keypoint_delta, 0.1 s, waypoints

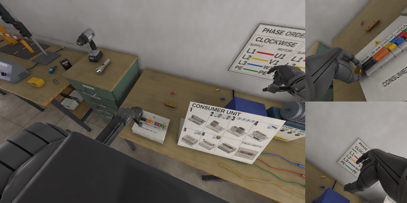R 452 314 319, 17 89 43, 33 -46 82, 42, tips 13 2 104, 13 77 105, 5 37 63, -8 34 56, -18 33 50. L -86 647 329, 0 100 0, -37 0 -93, 4, tips 6 -27 105, 21 -49 105, 6 -38 58, -8 -34 53, -18 -34 47. Base. Head 22 55. Camera 1506, 0 82 57, 100 0 0

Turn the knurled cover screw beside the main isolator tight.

R500500500501498504498502497t500501500m500500500r500500500l500500500 L498500501502501495505501503t492501499i506499499m500500499r500500500l500500499 B501499501 E501500
